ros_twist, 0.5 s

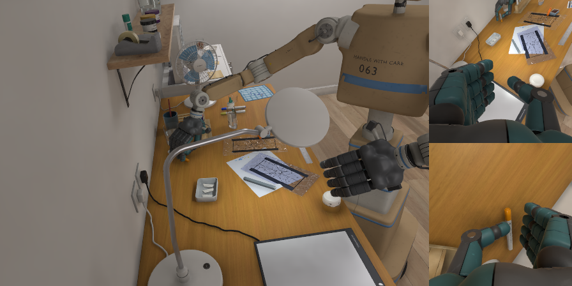R 535 -689 28, 42 -6 -91, 89 -15 42, 29, tips 0 7 168, 43 62 184, 14 62 184, -14 62 184, -43 62 184. L 608 47 254, 8 -80 -60, -94 14 -31, 30, tips 0 30 180, 43 -26 183, 14 -26 183, -14 -26 183, -43 -26 183. Camera 1360 292 882, -60 -59 -54, -64 76 -11

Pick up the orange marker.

right_twist: {linear: {x: 0.003, y: -0.001, z: -0.027}, angular: {x: 0.00, y: 0.00, z: 0.00}}
right_gripper: {position: 0.029}
right_thumb: {thumb_x: 0.000, thumb_y: 0.000, thumb_z: 0.000}
right_index: {index_x: 0.000, index_y: 0.000, index_z: 0.000}
right_middle: {middle_x: 0.000, middle_y: 0.000, middle_z: 0.000}
right_ring: {ring_x: 0.000, ring_y: 0.000, ring_z: 0.000}
right_little: {little_x: 0.000, little_y: 0.000, little_z: 0.000}
left_twist: {linear: {x: 0.000, y: 0.000, z: 0.000}, angular: {x: 0.00, y: 0.00, z: 0.00}}
left_gripper: {position: 0.030}
left_thumb: {thumb_x: 0.000, thumb_y: 0.000, thumb_z: 0.000}
left_index: {index_x: 0.000, index_y: 0.000, index_z: 0.000}
left_middle: {middle_x: 0.000, middle_y: 0.000, middle_z: 0.000}
left_ring: {ring_x: 0.000, ring_y: 0.000, ring_z: 0.000}
left_little: {little_x: 0.000, little_y: 0.000, little_z: 0.000}
